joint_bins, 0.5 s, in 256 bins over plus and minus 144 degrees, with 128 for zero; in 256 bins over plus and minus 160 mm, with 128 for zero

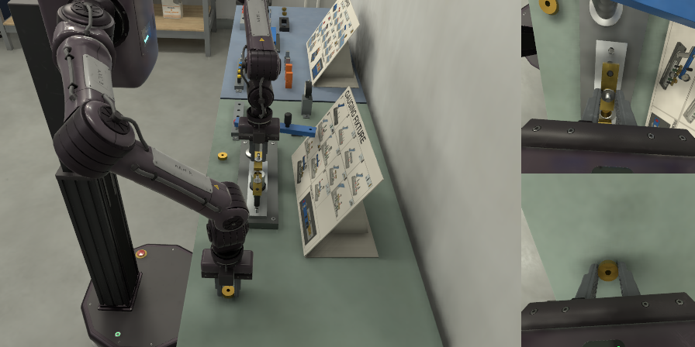R joints 73 73 -120 95 -45 -8 -160, 353 -421 876, 0 0 -100, 100 0 0, 29. L joints 86 4 -114 88 -66 -4 84, 411 -28 971, 0 1 -100, 100 1 0, 21. Torso joints 902. Base. Camera 421 -1049 1754, 0 77 -64, 100 2 3

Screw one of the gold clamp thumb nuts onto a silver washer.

128 128 128 128 128 128 128 3 128 128 128 127 128 128 128 73 128 128 128 128
